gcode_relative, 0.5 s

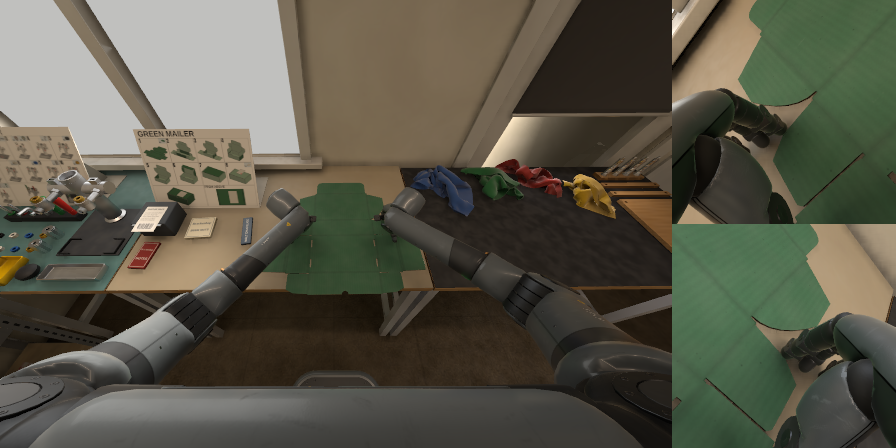R 631 -203 825, -15 -13 -98, 98 9 -16, 96, tips 17 -13 122, 29 107 123, 6 108 124, -18 107 121. L 626 152 825, -15 14 -98, -98 7 16, 96, tips 17 13 122, 29 -107 123, 6 -109 125, -18 -107 121. Base. Head 0 52. Camera 125 0 1494, 62 0 -79, 0 -100 0

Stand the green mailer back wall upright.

T1 G91 G1 X-58.6 Y-1.2 Z0.0
T2 G91 G1 X-58.1 Y-0.4 Z0.7
T2 M100 (middle) 0.0 1.4 0.2
